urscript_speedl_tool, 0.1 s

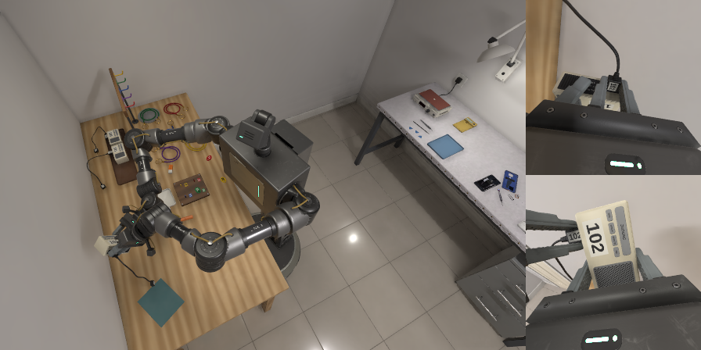R -554 1137 407, -58 23 -78, -79 9 61, 70. L -528 1087 356, -76 53 -38, -39 -84 -38, 22. Base. Camera 1450, 3 83 55, 100 -3 0

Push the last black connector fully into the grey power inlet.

speedl(in_tool([0.000, 0.000, 0.000, 0.00, 0.00, 0.00]), a=5) # right
rq_move(116) # right
speedl(in_tool([0.000, 0.000, 0.000, 0.00, 0.00, 0.00]), a=5) # left
rq_move(255) # left
set_base([0.000, 0.000, 0.00])
